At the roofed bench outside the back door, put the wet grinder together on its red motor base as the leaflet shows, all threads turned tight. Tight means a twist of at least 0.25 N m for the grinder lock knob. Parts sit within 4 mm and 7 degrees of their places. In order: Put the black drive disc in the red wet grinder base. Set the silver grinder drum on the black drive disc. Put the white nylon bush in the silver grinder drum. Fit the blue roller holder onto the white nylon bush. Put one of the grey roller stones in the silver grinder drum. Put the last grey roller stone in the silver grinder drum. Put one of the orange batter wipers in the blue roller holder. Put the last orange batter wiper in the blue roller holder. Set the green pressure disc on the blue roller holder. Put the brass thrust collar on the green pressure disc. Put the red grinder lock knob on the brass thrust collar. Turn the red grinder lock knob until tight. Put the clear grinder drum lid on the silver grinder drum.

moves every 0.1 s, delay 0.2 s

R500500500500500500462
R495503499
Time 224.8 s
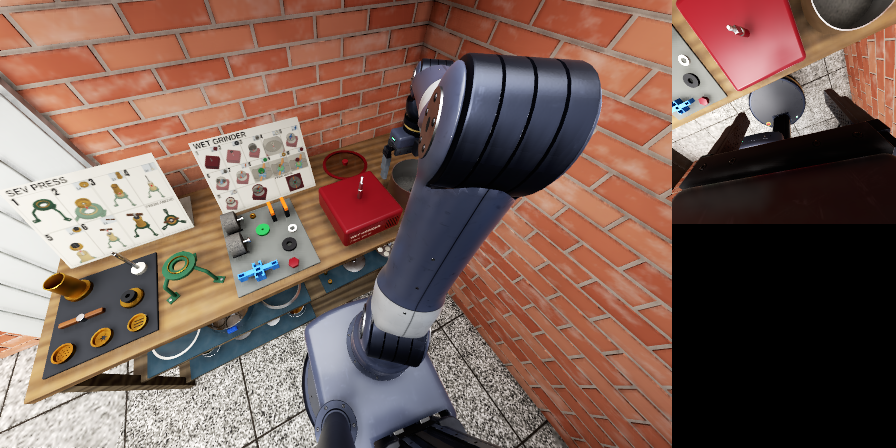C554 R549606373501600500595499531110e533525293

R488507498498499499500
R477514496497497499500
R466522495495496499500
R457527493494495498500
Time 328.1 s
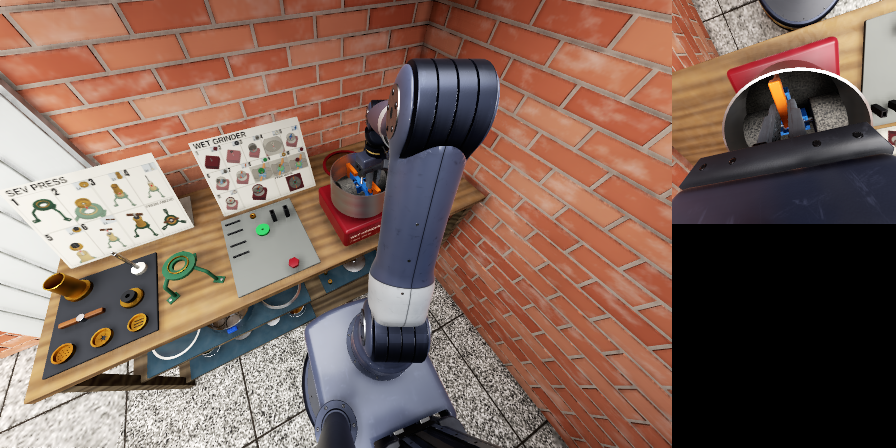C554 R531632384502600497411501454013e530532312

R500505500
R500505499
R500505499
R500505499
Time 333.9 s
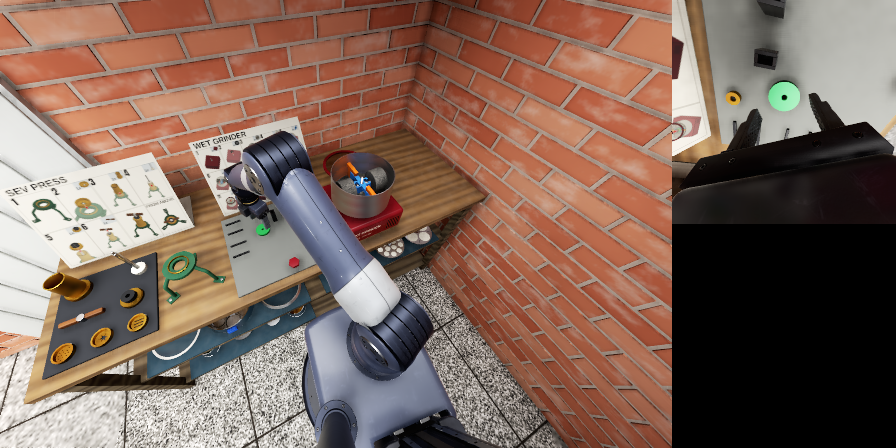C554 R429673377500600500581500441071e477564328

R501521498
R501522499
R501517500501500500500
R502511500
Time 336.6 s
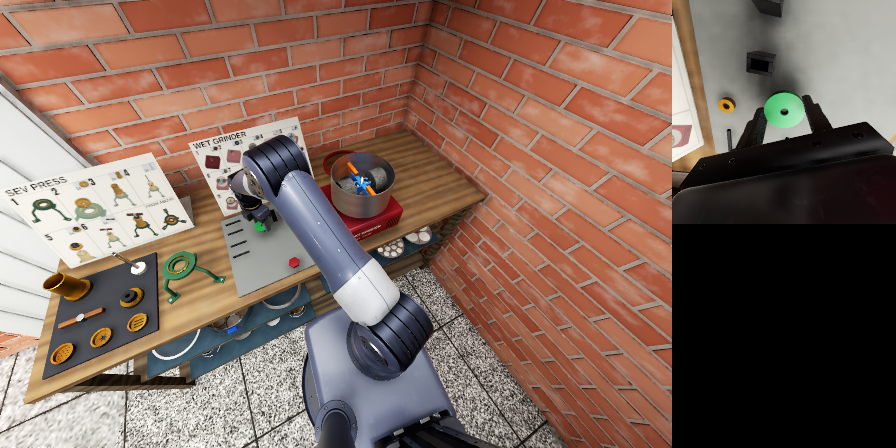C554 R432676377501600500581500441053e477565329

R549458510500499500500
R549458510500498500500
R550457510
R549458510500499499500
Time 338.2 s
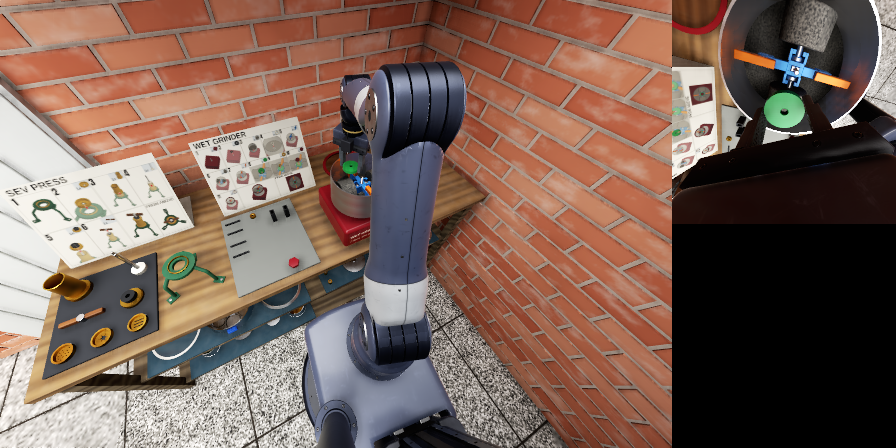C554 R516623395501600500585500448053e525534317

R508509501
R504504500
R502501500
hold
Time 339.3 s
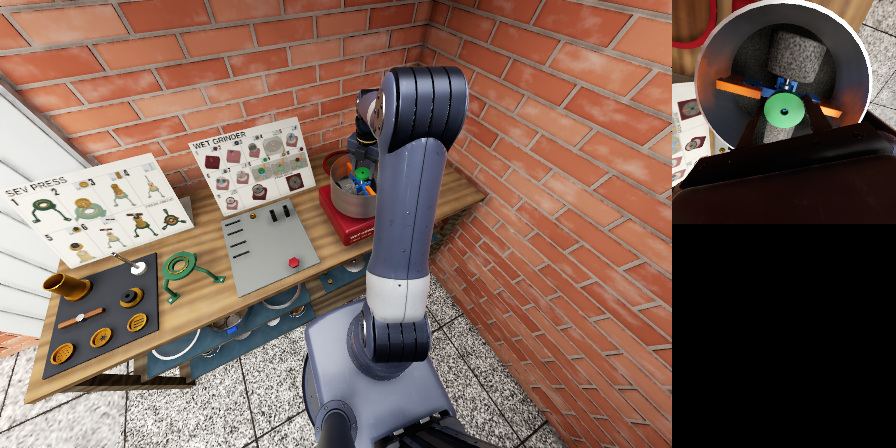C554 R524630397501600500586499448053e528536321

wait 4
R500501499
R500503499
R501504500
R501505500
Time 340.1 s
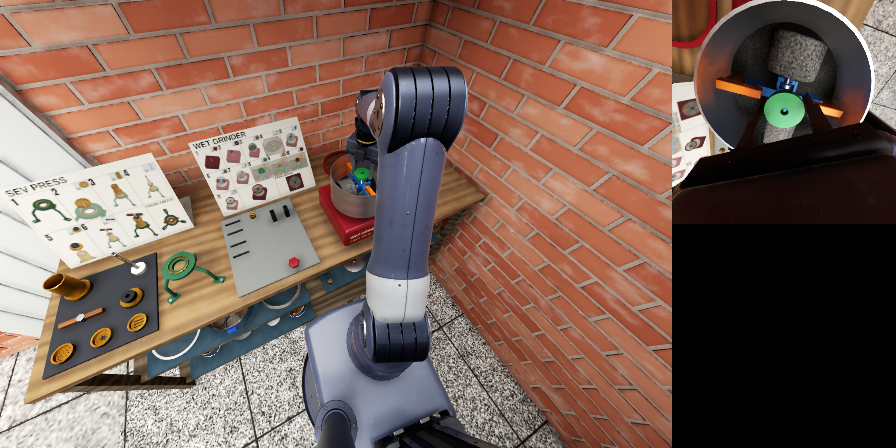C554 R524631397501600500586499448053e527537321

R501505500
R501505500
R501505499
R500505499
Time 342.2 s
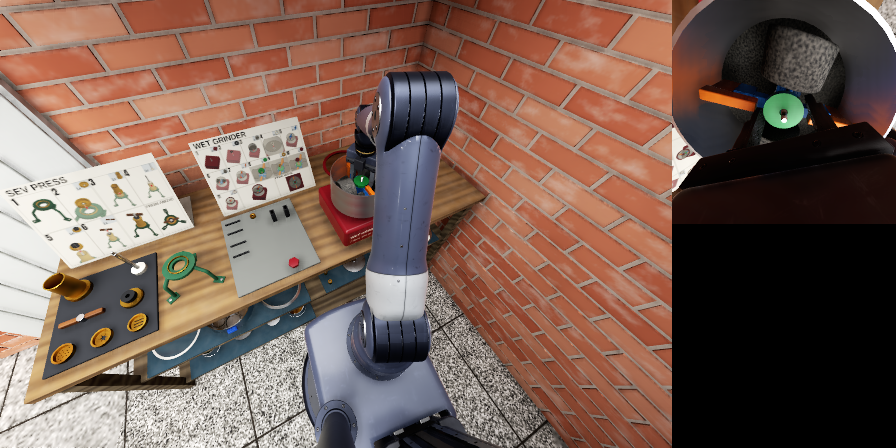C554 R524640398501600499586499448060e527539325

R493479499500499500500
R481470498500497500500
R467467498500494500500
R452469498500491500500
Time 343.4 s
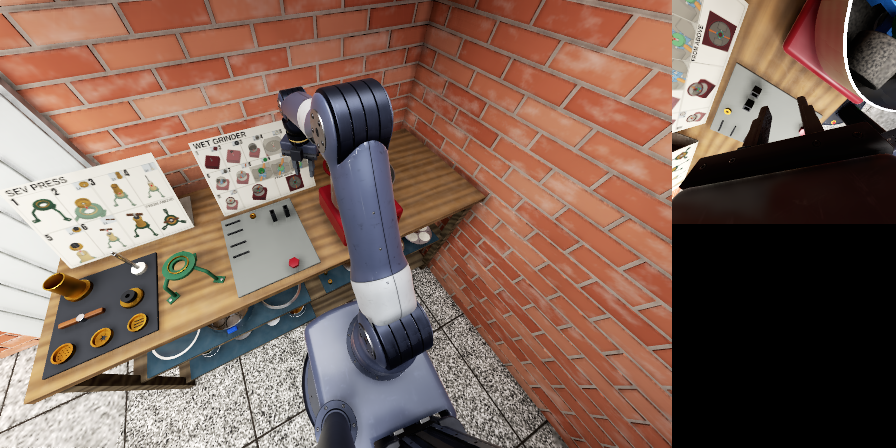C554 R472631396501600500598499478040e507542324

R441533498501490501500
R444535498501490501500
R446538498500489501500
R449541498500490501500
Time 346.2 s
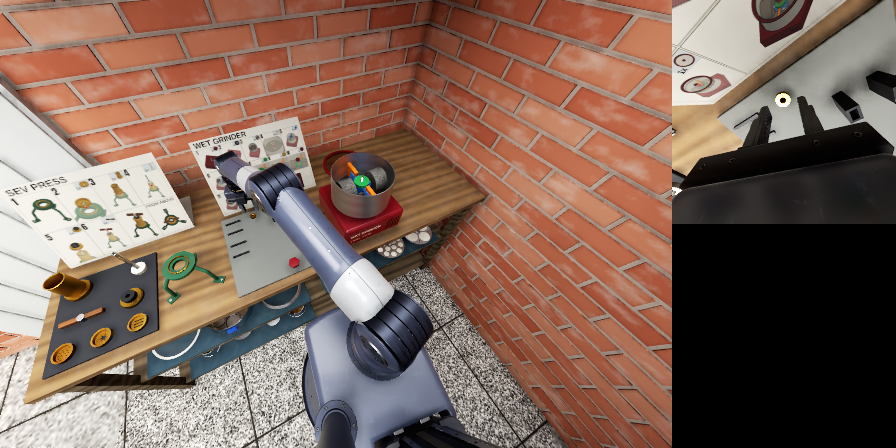C554 R415677394500600500599500516040e470588337

R501511499
R501506499
R501503500
hold
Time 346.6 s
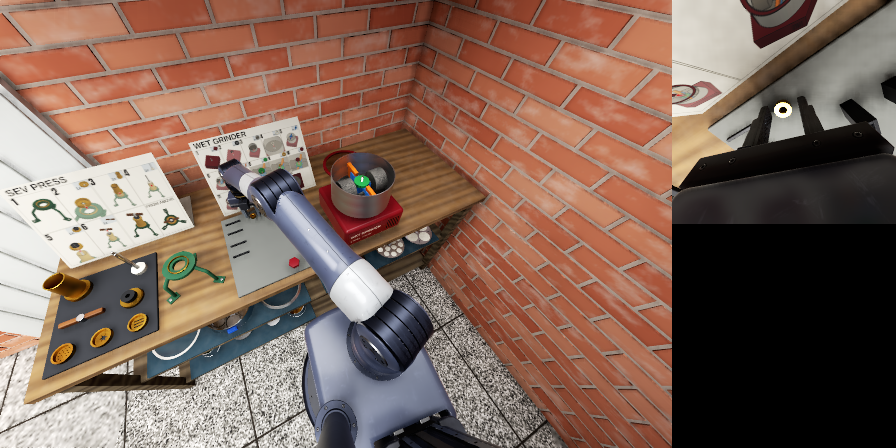C554 R415684394500600500599500516040e469592338

hold
R501499499500500500460
hold
hold
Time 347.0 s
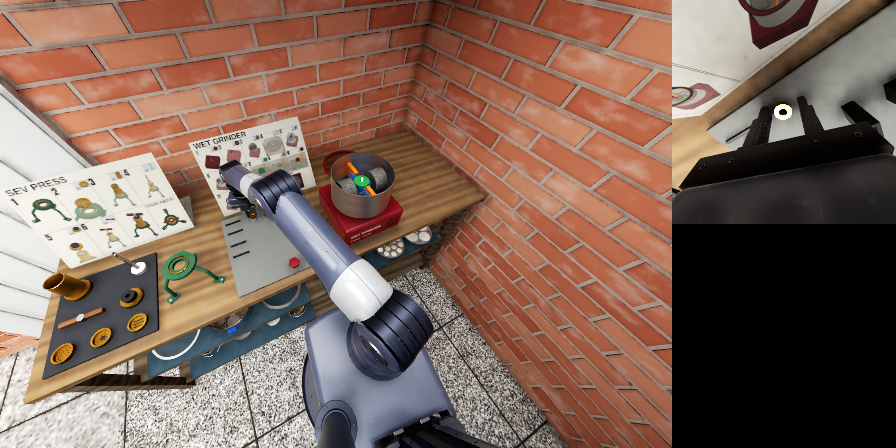C554 R415685394500600500599500516040e469593338

hold
hold
hold
hold
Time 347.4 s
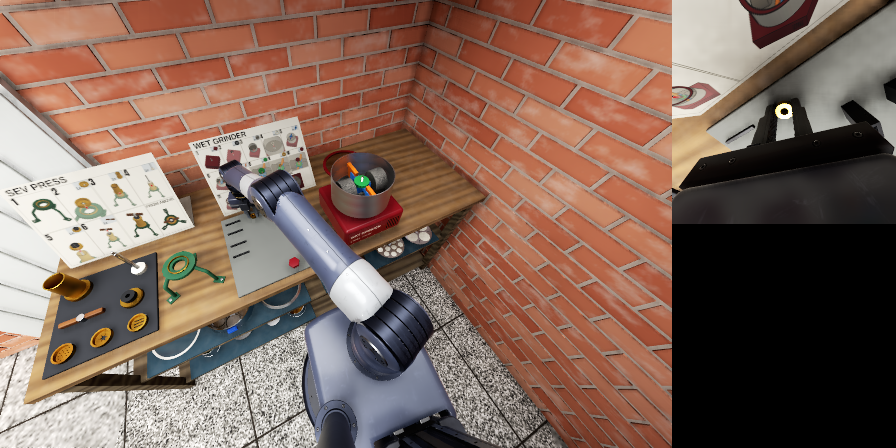C554 R415685394500600500599500516023e469593338

hold
R504490499
R509480500
R519469500
R529463500
R538456501500499500500
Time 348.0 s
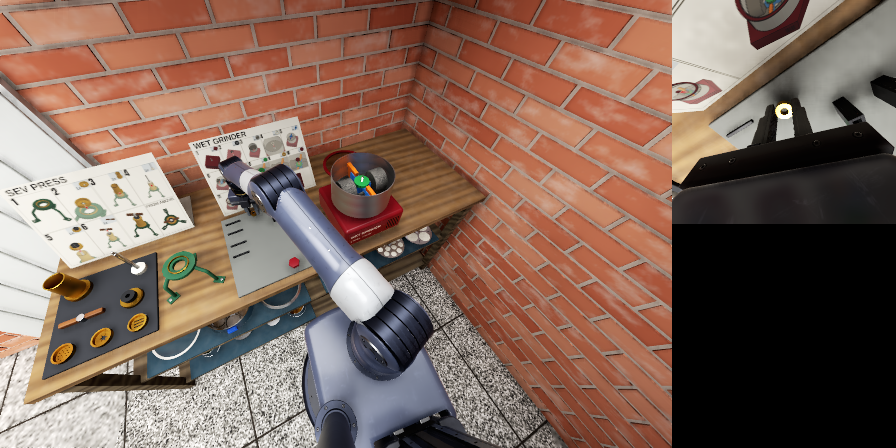C554 R418679394500600500599500516023e470589337

R542454501
R544455500500499500500
R546455500
R547456500
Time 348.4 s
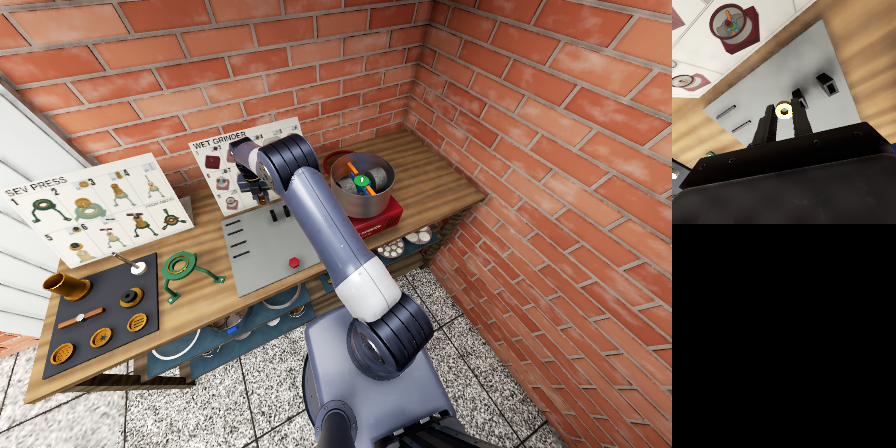C554 R434661394500600500599500517023e480569335

R548458501499499499500
R550461501
R552463501500499500500
R554465501500498500500
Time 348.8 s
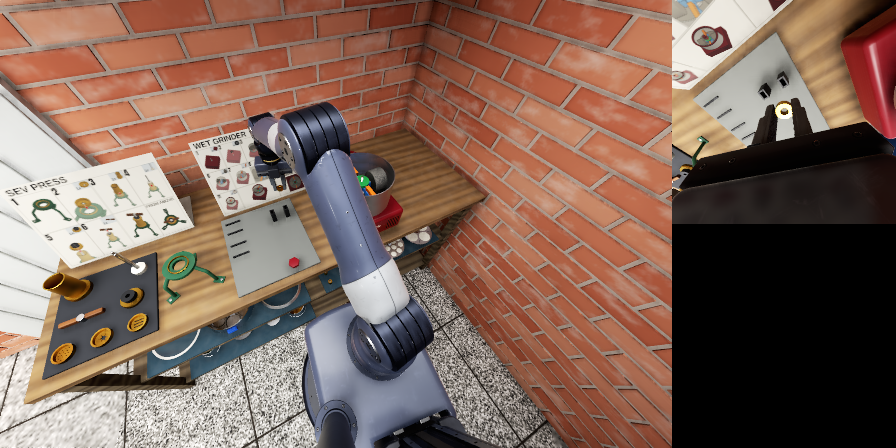C554 R451645395500600500598500518023e493553330

R555468501
R558472501500499499500
R559477501
R560483501500499499500
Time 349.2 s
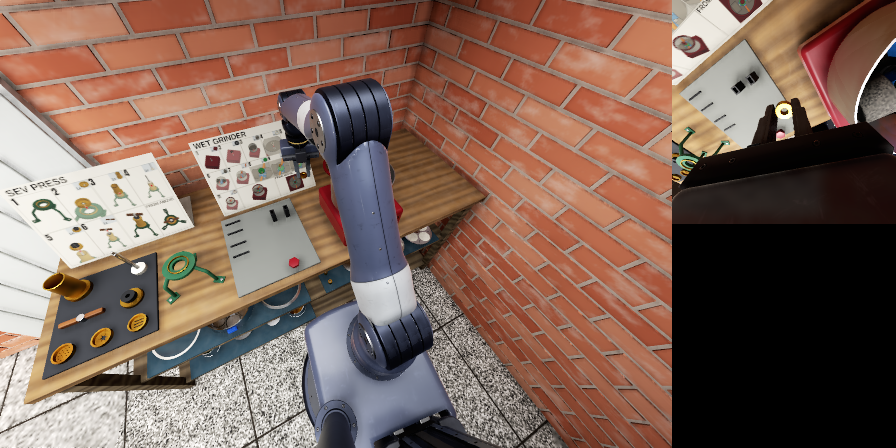C554 R474630396499600500598501520023e507542324

R561487501
R560493501500499500500
R556500501500499500500
R546510500
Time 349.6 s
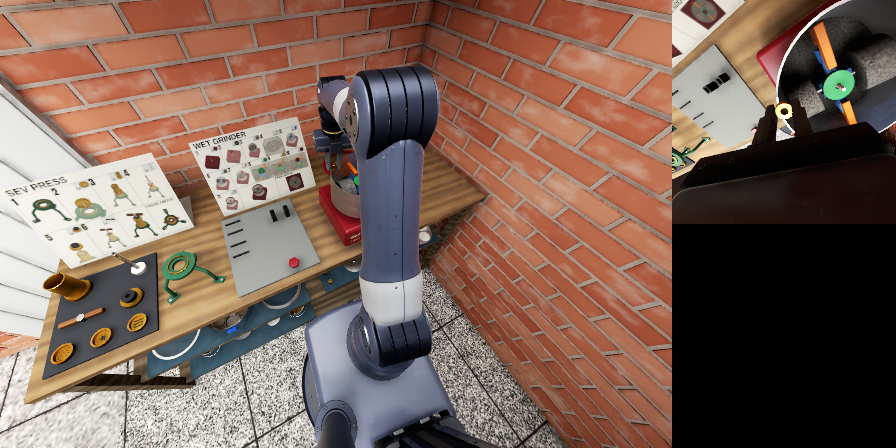C554 R503622396500600500598500521023e519536319

R537517500500499499500
R525517500
R515512500
R507507499
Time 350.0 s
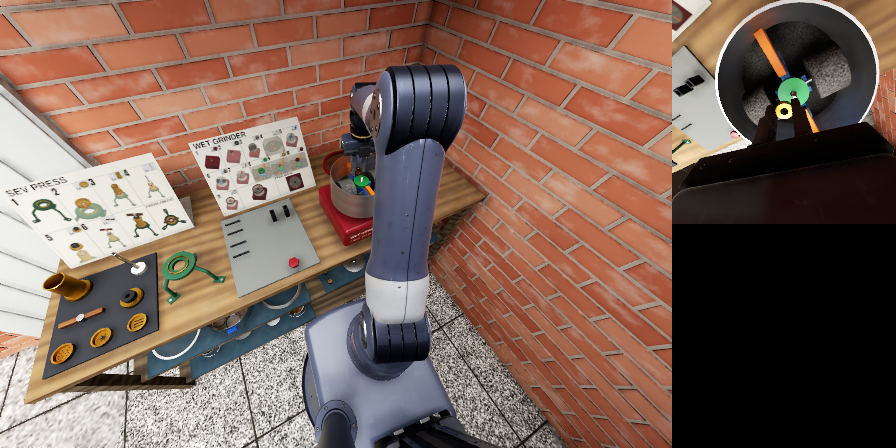C554 R521627397500600500597500523023e526536319

R504504499
hold
hold
hold
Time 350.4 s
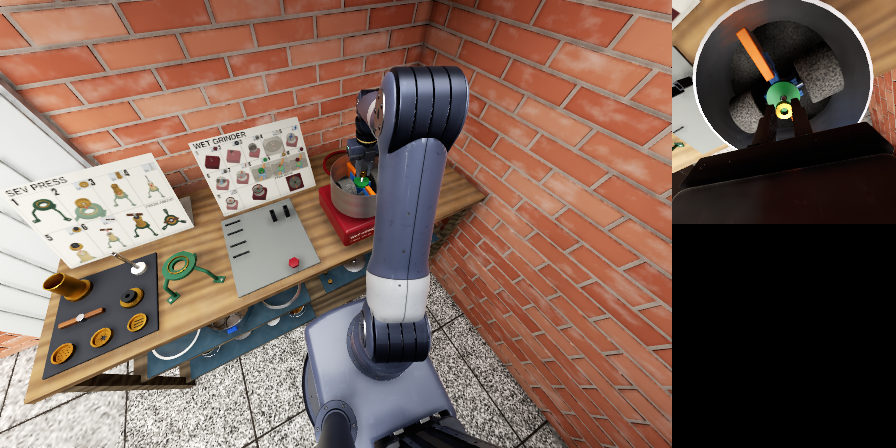C554 R524630397501600500597500523023e528536321

hold
hold
R499500500
hold
hold
R501499499
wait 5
R500501499
R500503500
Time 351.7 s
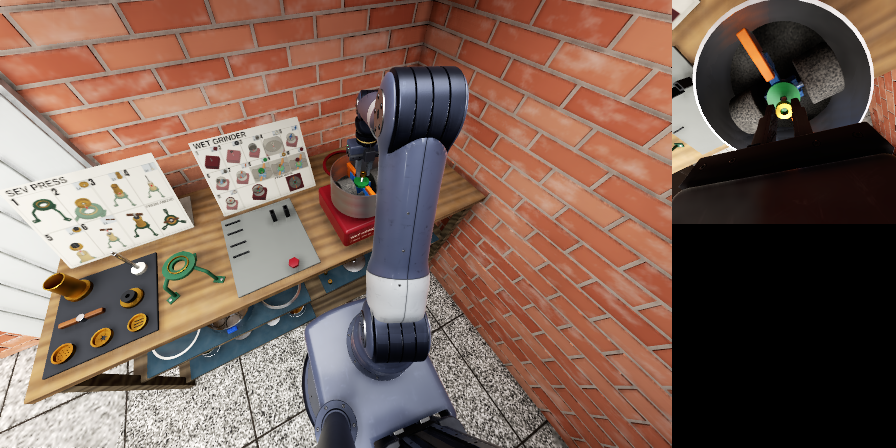C554 R524630397501600500597500523023e528536321

R500504500499500500500
R500505500
R500505500
R500505500
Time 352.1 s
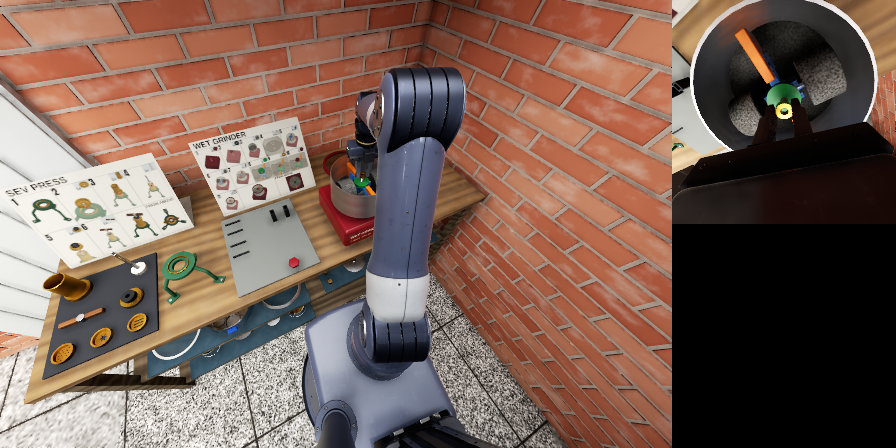C554 R524632397501600499597500523023e527537322

R501505499
R501505499
R500505499
R500505499
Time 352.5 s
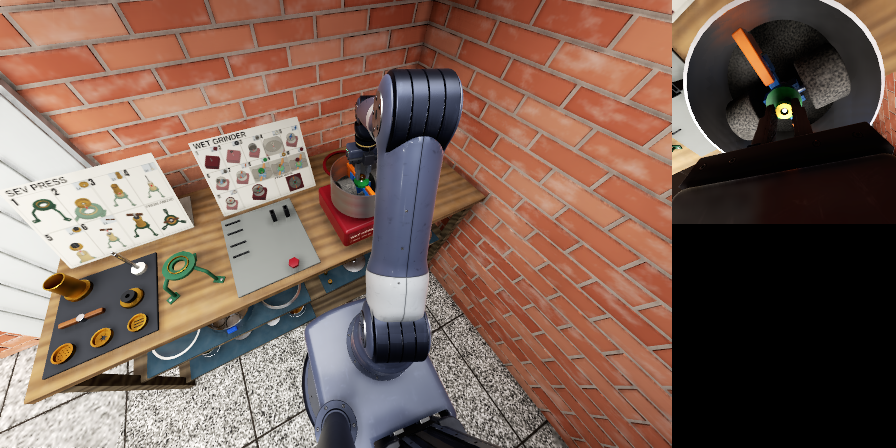C554 R524635397501600499597500523023e527538323

R500505499
R501504499
R500503499
hold
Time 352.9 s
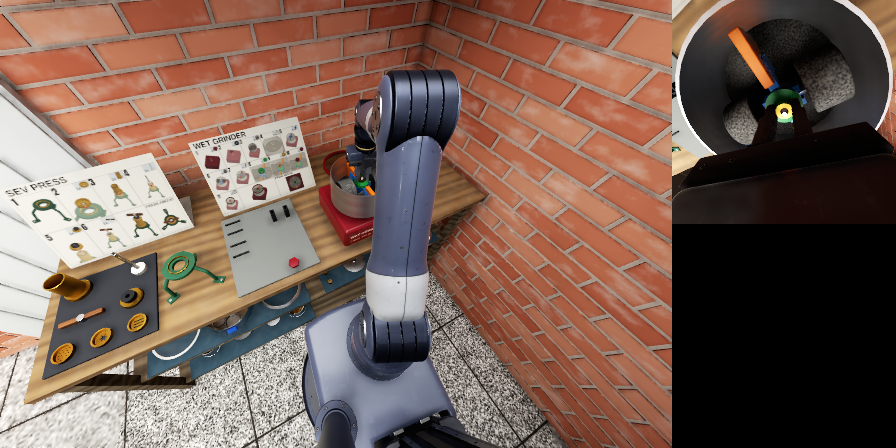C554 R524637397501600499597500523023e527538324

hold
R500499499
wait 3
R500500499500500500513
hold
hold
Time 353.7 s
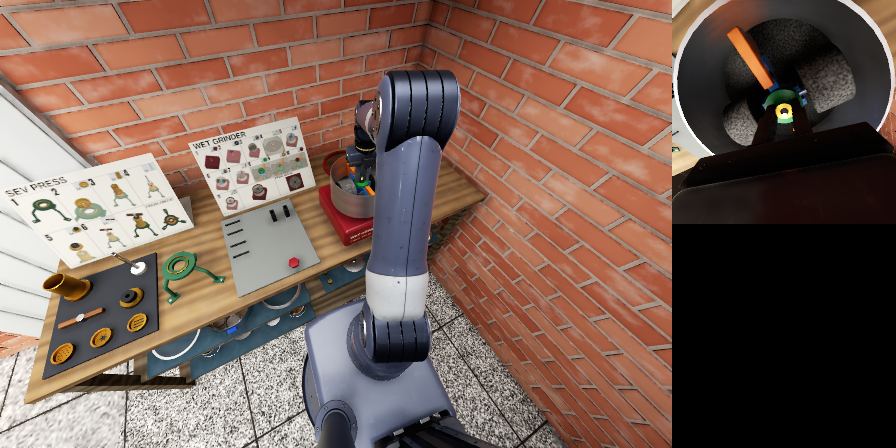C554 R524637397501600499597500523023e527539324

R501499500
R501497499
R499490498500499500500
R496481496500498500500
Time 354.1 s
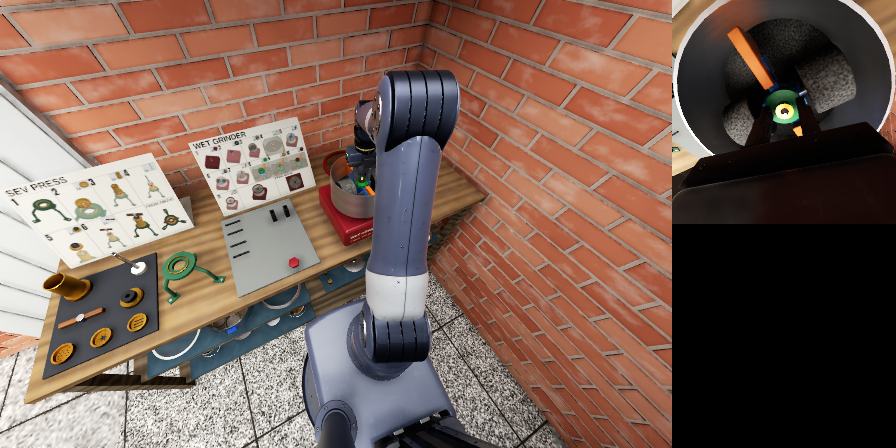C554 R524637398501600499597500523036e527539324

R489473489500496500500
R482467481500494500500
R475464474500491500500
R472466470500490500516
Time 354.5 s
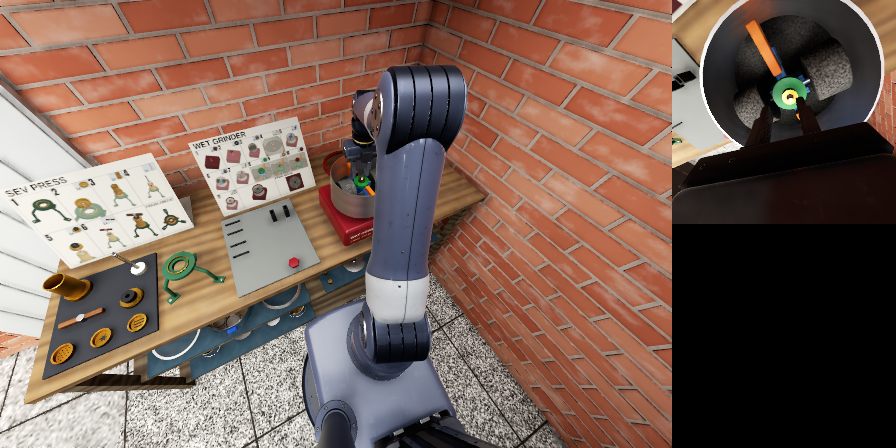C555 R521628394501600499596500527036e527536320

R471479470500490501500
R472495472500491501500
R469511468500489500500
R465523464500487500500
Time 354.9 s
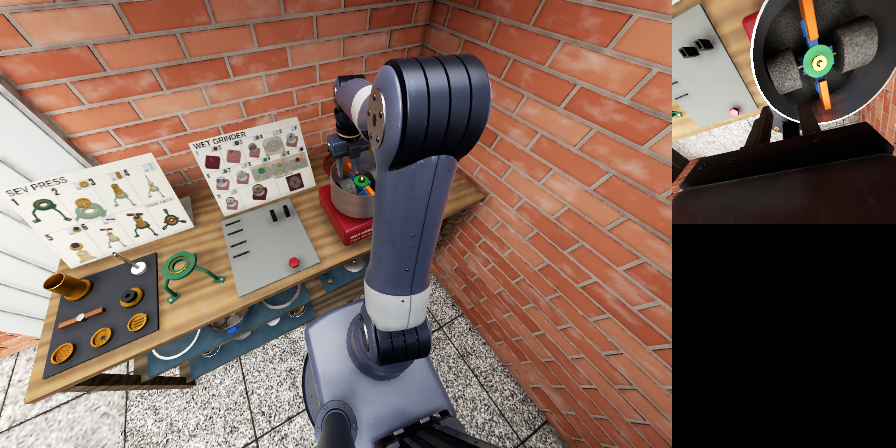C554 R509617382500600500591500541036e524529307

R464532464499486501500
R465537465500486501500
R466542465500486501500
R467543466500486501500
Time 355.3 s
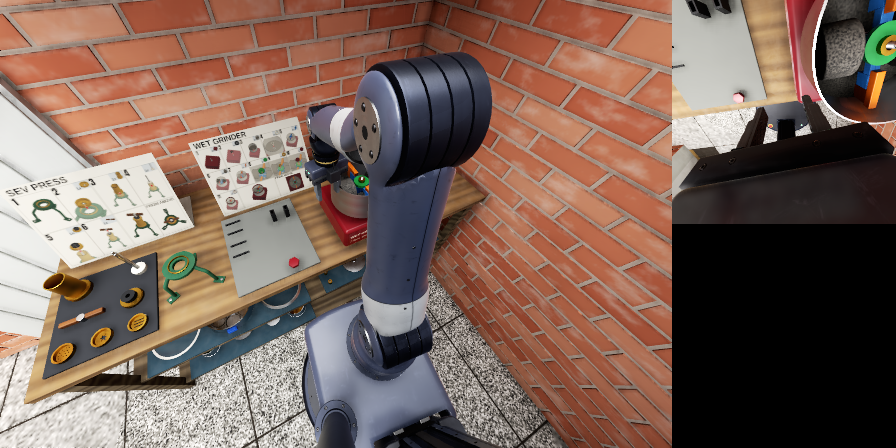C554 R496626369501600500583500556052e520527300

R468545468500486500500
R469546469500486500500
R471546471500487501500
R473545472500488501500
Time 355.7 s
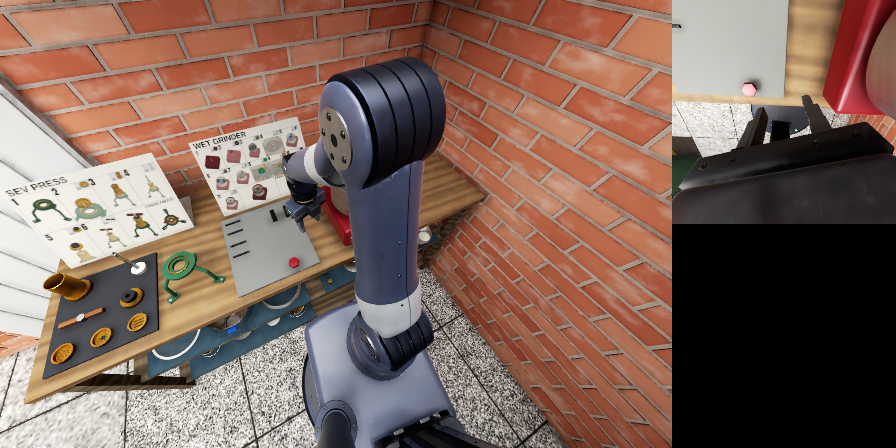C554 R481645355501600500569499572052e512529302

R477539476500489501500
R482531482500491501500
R489521488500495501500
R493513492500497501500
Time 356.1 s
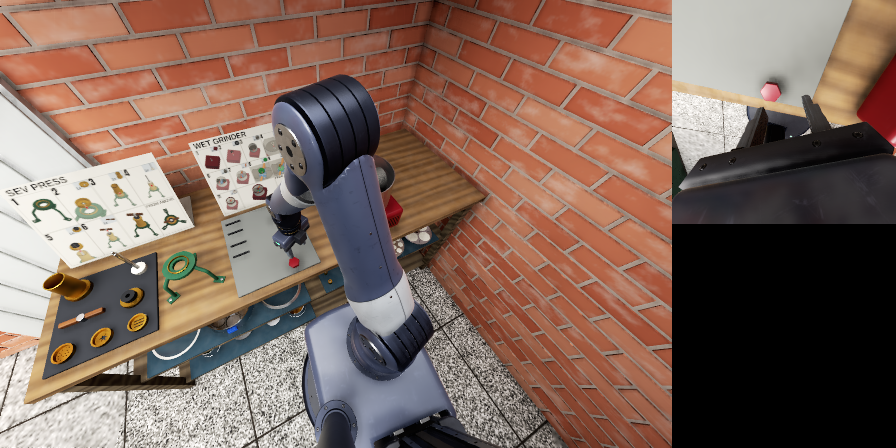C554 R468666342501600500553499585052e499535308

R496507495
R498504498500499500500
hold
hold
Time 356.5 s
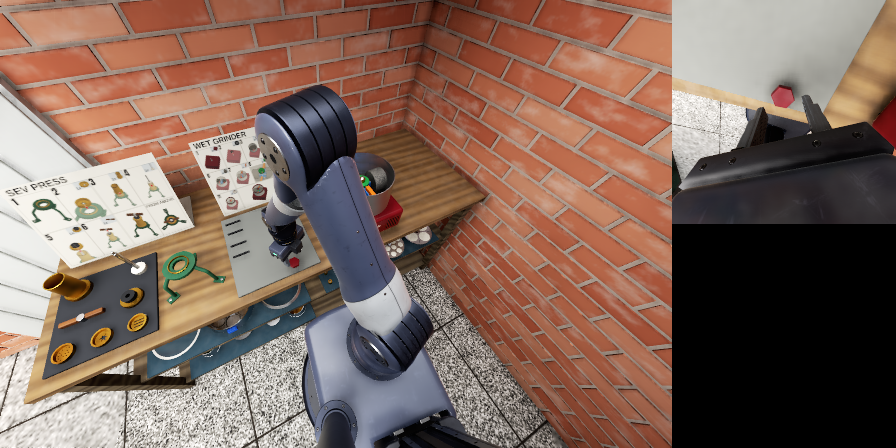C554 R465671339500600500550500587052e494539310

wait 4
R502500500
hold
hold
R501500500
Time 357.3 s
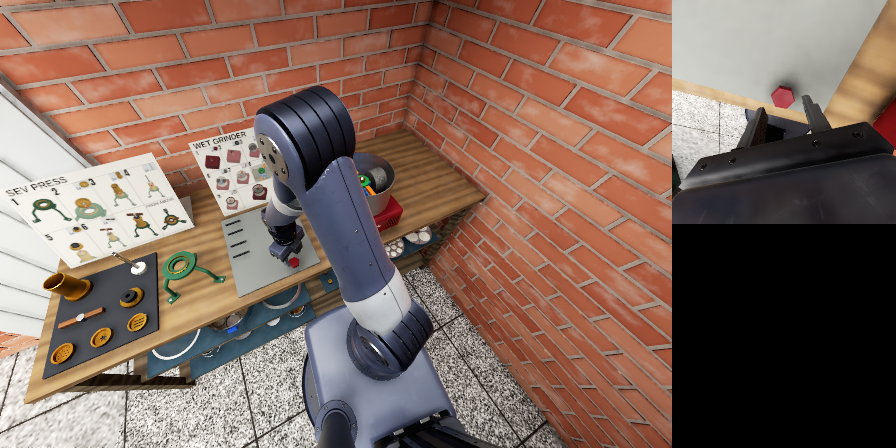C554 R465672339500600500549500587052e493539310

R501506500
R501514499
R501519499
R501519499
R501515500
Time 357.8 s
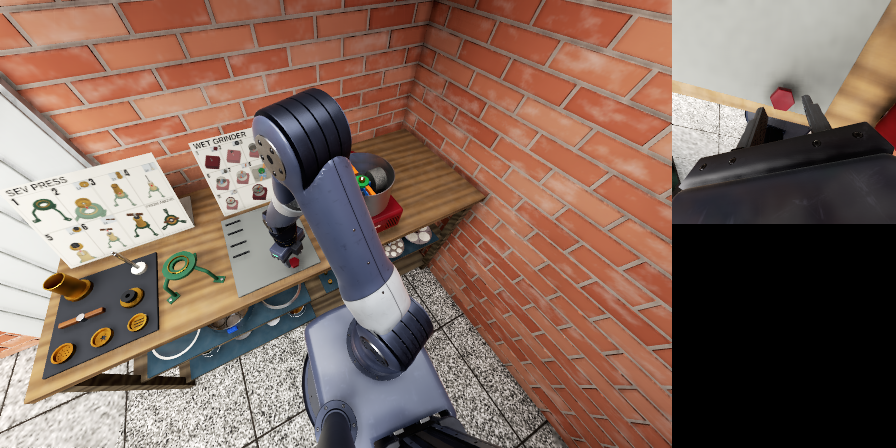C554 R465675339500600500549500587052e491541312

R501510500500499501500
R501506500
R501504500500500500500
hold
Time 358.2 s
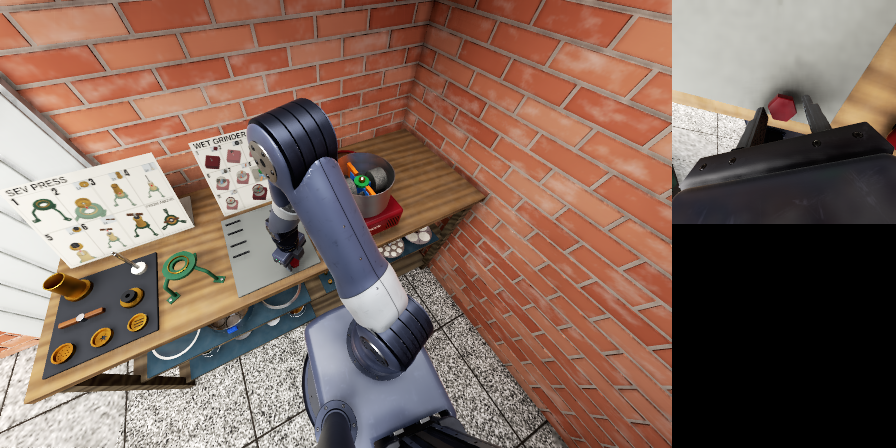C554 R465681339500600500549500587052e488545316

hold
R501499499
R501499499500500500460
R501499499500500500460
R501499500500500500460
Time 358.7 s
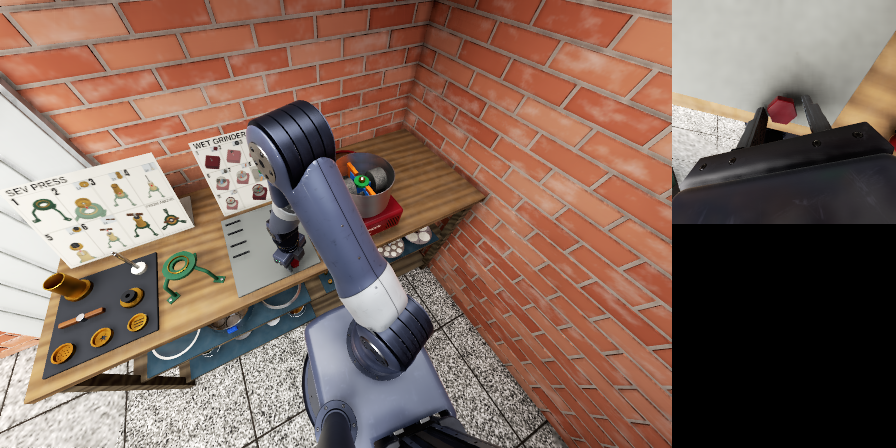C554 R465683339500600500549500587052e487546317

R501500500500500500461
hold
hold
hold
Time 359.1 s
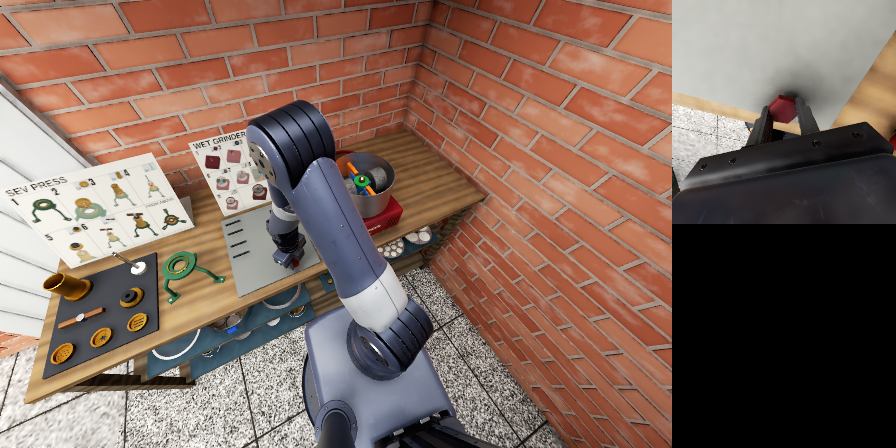C554 R465683339500600500549500587033e487546317

hold
R502492501500499500500
R505483504500497500500
R512474511500491501500
R519467518500485501500
R525461523500479500500
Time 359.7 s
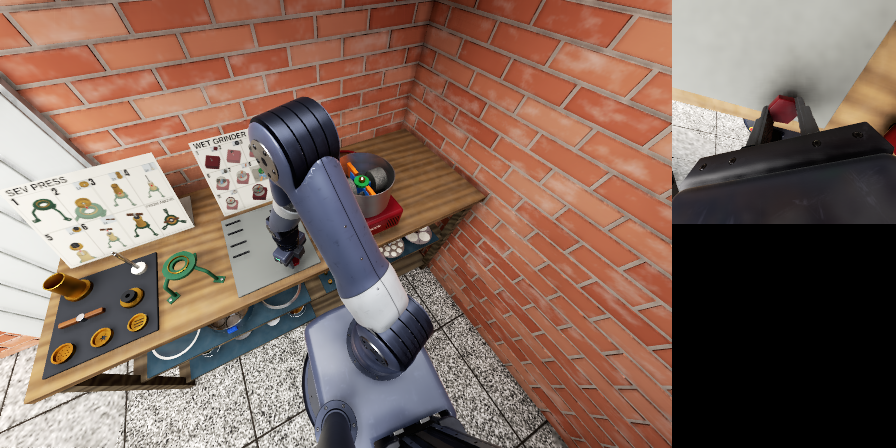C554 R466679340500600500547500588033e490544315

R528457526500476499500
R529455528500475500500
R529455529500474500500
R529455528501473499500
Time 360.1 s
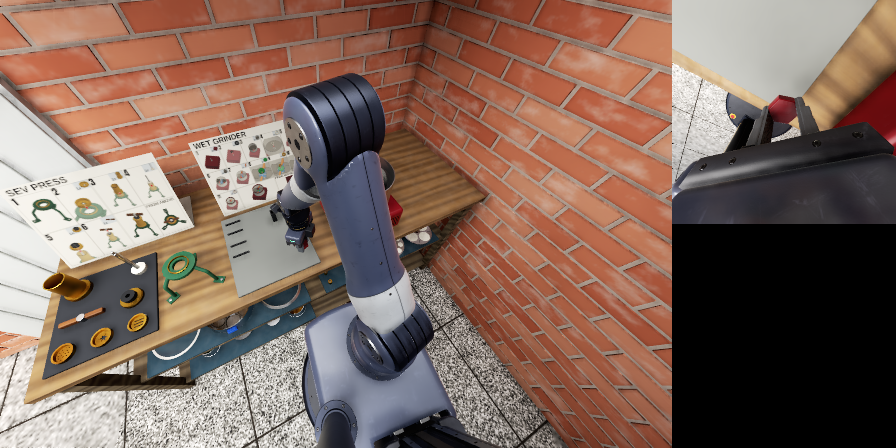C554 R475663349500600500520500598033e503535311

R529455528501474499500
R530454528500474500500
R529456528500474500500
R529456529500473500500
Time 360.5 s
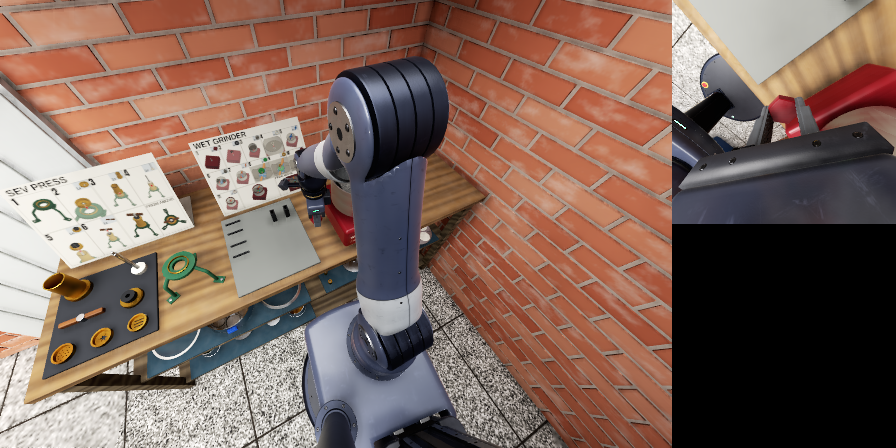C554 R486646360500600500485500599033e515529304

R530458529500473500500
R534465532501470500500
R537474536501467500500
R539492538501467499500
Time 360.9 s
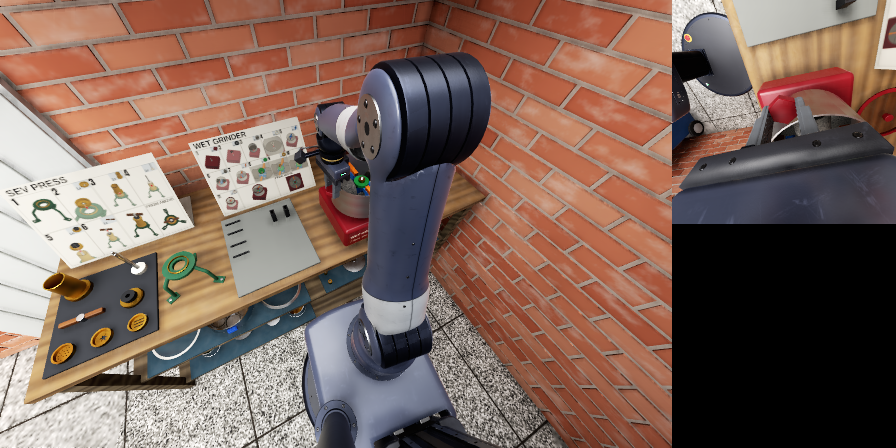C554 R501624374499600500444500583033e521528302

R538508537501468499500
R531519530501473500500
R523522521500481500500
R515519513501488500500
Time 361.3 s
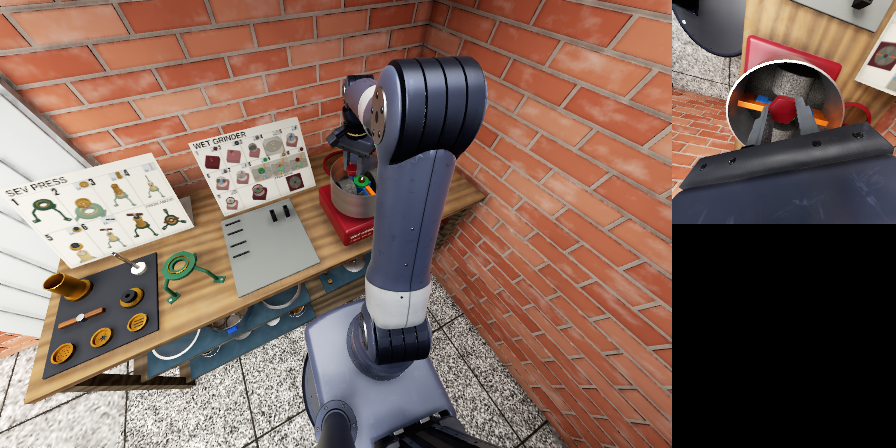C554 R517620390500600500411500546033e525531312

R508512508501493500500
R505507504501496500500
R503504502500498500500
hold
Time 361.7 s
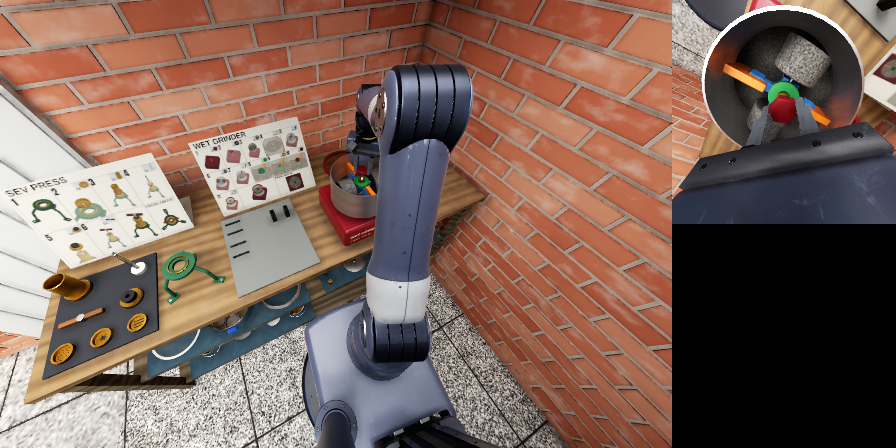C555 R524627396499600500404499528033e528536319

hold
hold
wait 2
R499500498
hold
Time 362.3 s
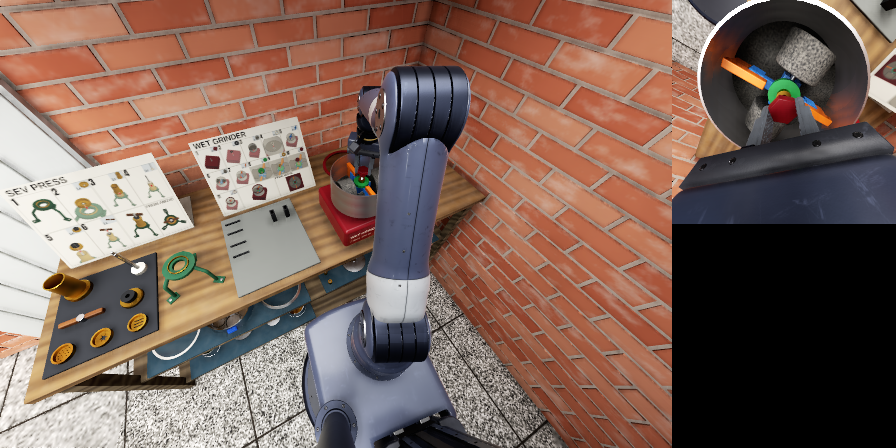C554 R524629398499600500403499525033e528536321

R500499499
hold
hold
hold
hold
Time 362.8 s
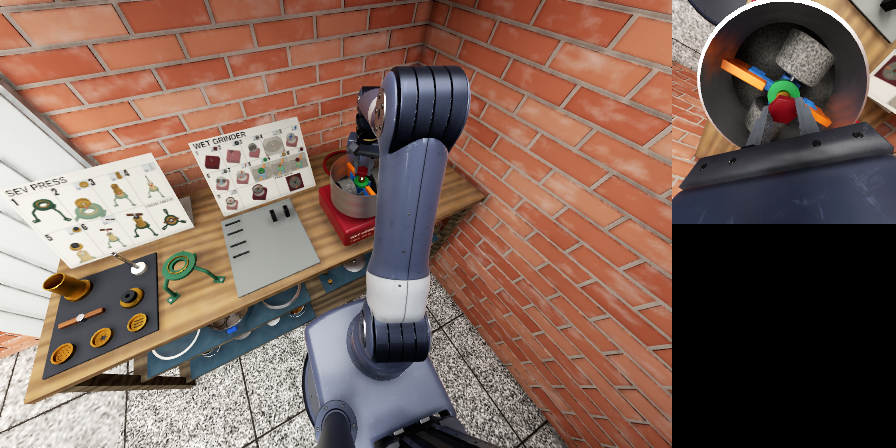C554 R524629397499600500403499525033e528536320

hold
R500496499496500501500
R500493499493500502500
R500496500493500502500
R500502499495500501500
R500504499497500501500
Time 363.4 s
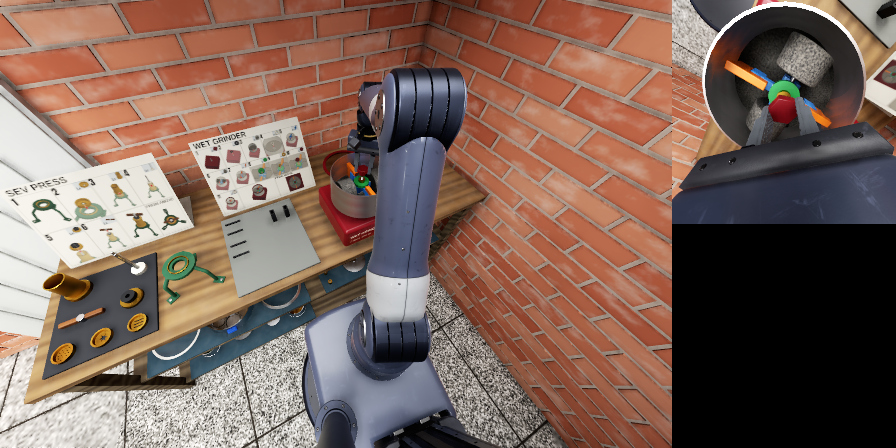C554 R524627397498600495403500525033e528537322

R500503499
R501501499
hold
hold
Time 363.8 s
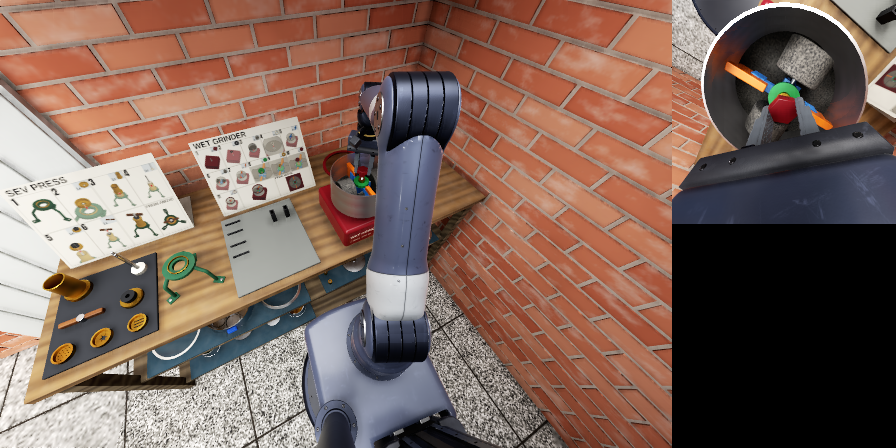C554 R524628397497599490403499525033e528539325

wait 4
R500500499
R500503499
R500505499499500500500
R500505499
R500505499
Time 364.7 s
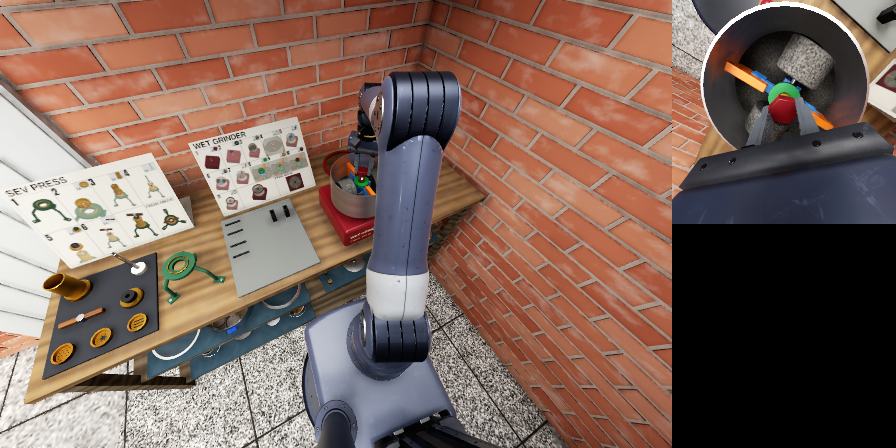C554 R524629397497599490403499525033e528539325

R500506499
R500499499
hold
hold
